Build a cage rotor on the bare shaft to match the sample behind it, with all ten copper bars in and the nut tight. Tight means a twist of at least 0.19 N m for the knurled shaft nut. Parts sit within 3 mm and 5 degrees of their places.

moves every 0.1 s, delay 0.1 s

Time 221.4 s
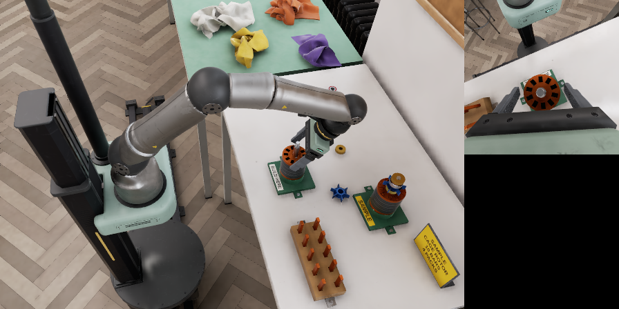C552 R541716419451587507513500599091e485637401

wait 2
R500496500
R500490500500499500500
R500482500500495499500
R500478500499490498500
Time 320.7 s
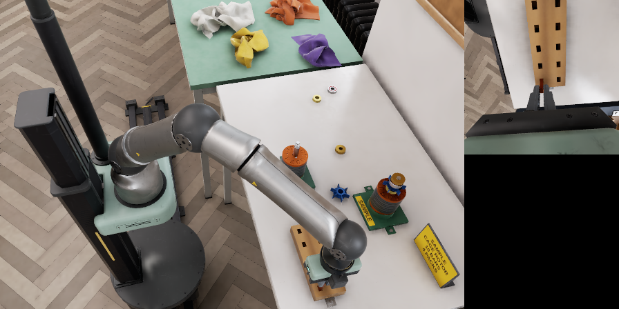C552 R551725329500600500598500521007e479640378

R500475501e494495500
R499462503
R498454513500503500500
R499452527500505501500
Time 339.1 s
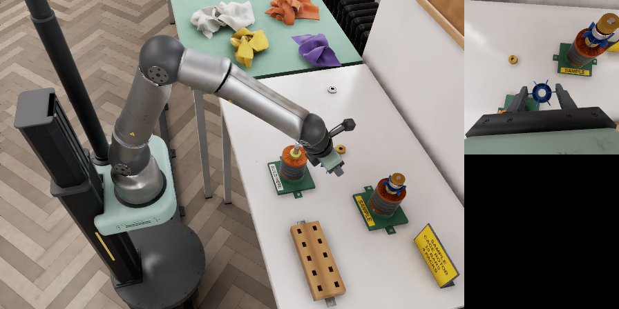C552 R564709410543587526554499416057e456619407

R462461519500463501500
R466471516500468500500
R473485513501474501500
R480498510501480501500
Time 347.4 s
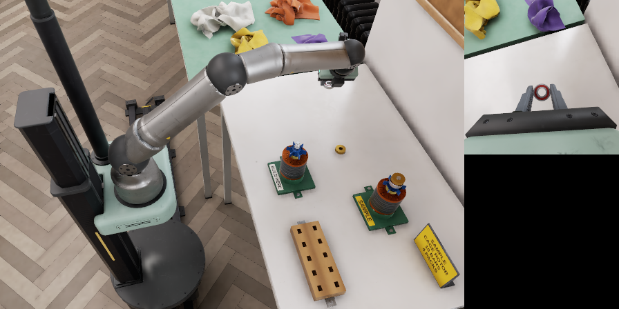C552 R575705485498587550600499505034e493643422

R470473440500467501500
R470486440500467501500
R470495440500467501500
R470499440500468501500
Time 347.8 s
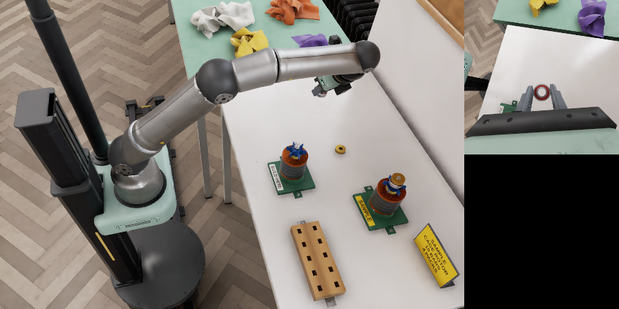C552 R561693459475587543585499552034e489639410

R471500441499468501500
R473501445499470501500e491496482
R476501451499474501500e490495483
R480501460500479501500
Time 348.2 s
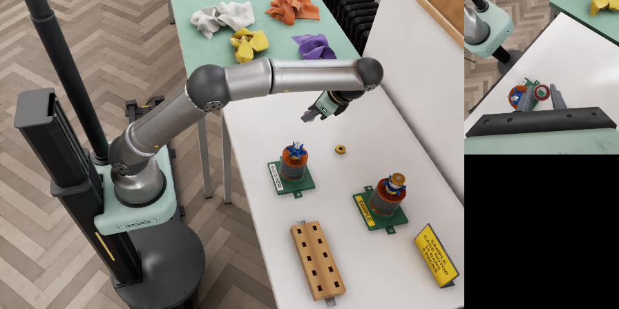C552 R547693432457587525549500587034e483635400

R486504470500483501500
R491509480499489500500
R495511489500494500500
R498509495500497500500
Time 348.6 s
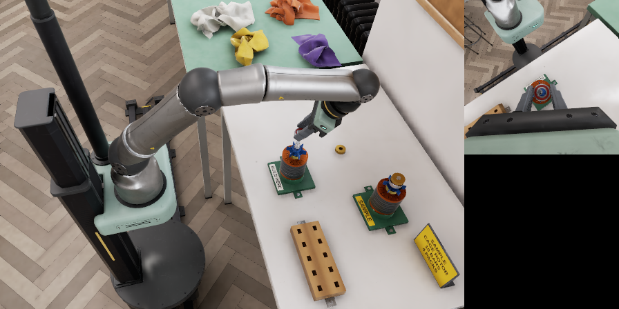C552 R541695420452587515529500596034e481634397

R500506498
R499504500
R500503500
R501502500
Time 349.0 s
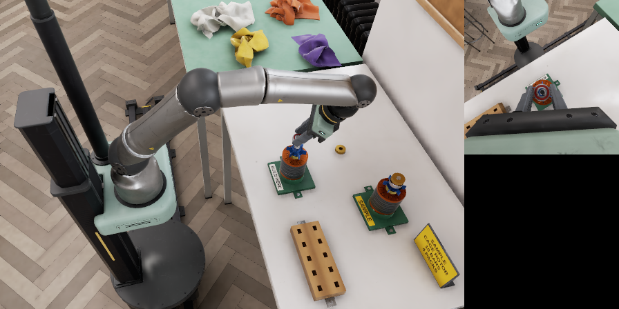C552 R541698419452587514527500596034e481634397

hold
hold
hold
R500505500
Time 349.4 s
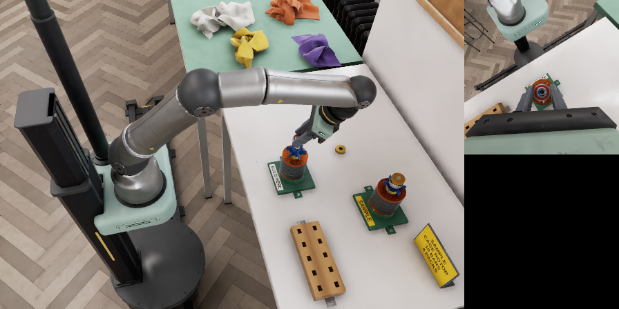C552 R541698419452587514527500596034e481634397

R500511501
R500514501
R500513500
R500512499
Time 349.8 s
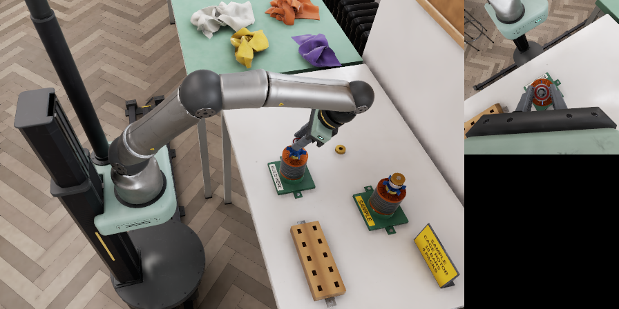C552 R541704419452587514527500596034e482635397

R500511500
R500507500
R500503500500500500516
hold
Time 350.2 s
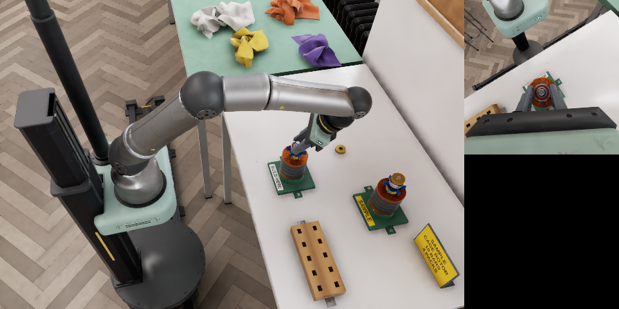C552 R541707419452587514527500596035e482636396

hold
hold
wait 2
R500496500
R501491501
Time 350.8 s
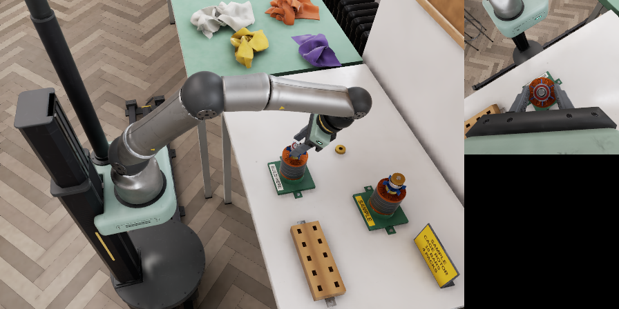C552 R541706419452587514527500596050e482636397

R503485502500497499500
R507483504499492497500
R516488509499483494500
R527496514499474491500
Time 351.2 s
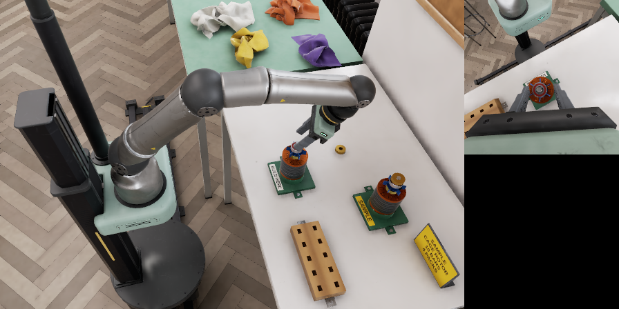C552 R545700421455589507514500599050e484636399

R536502519501466488500
R541506522502461486500
R544518523504459485500e518517511
R545531525506458486500e518519506
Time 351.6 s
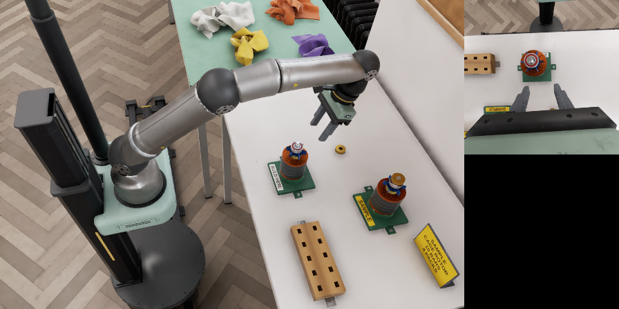C552 R560702429472595490466499594050e490641405

R545541524509459488500
R543548525510460489500
R538551522510465491500
R530548519509472493500
